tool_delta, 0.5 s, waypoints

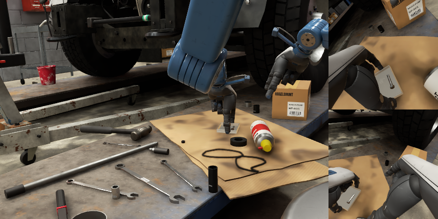R 395 247 1234, -43 89 13, 26 -2 97, 91, tips 22 -10 176, 21 143 178, 9 62 106, -14 57 94, -30 55 85. L 251 394 1275, 6 100 -1, -34 1 -94, 64, tips 21 -9 176, 21 -126 178, 9 -62 95, -14 -59 85, -31 -57 77. Camera 426, -1 24 97, 100 5 0

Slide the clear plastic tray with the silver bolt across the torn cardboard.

R506500515498509503501t500499500i500500500m500500500r499500500l500499501 L500500484500500500504t500503500i500497500m500500501r500500500l501500500
